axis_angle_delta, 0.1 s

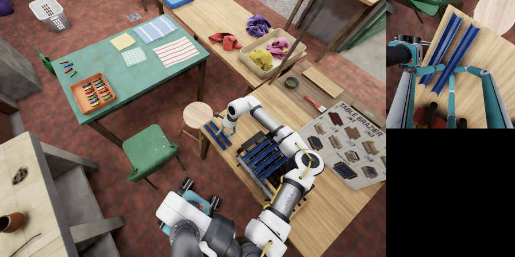R 527 78 17, -11 4 -99, 92 -38 -12, 24, tips 0 -23 199, 12 11 197, -12 11 197. Base. Camera 103 28 973, 34 22 -91, 53 -85 0

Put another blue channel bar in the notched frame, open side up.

position: 0.1 0.0 4.2; gripper: 0.8; thumb: 0.0 1.2 -0.4; index: -0.8 -0.9 -0.3; middle: 0.7 -0.8 -0.3
base: 0.0 0.0 0.0
